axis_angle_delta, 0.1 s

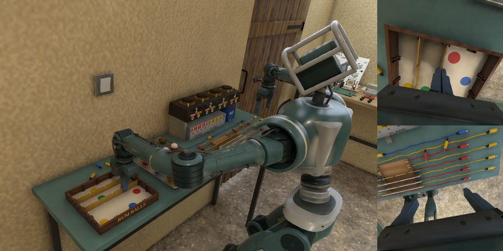R 357 -302 177, 0 -1 -100, 0 -100 1, 110. L 459 505 30, 0 0 -100, -100 1 0, 1. Base. Camera -226 1010 731, 56 -69 -45, -74 -67 10

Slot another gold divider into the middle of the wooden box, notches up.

left position: 0.0 0.0 0.0; rotation: 0.96 -0.24 -0.17 0.1; gripper: 1.4
base: 0.0 0.0 0.0
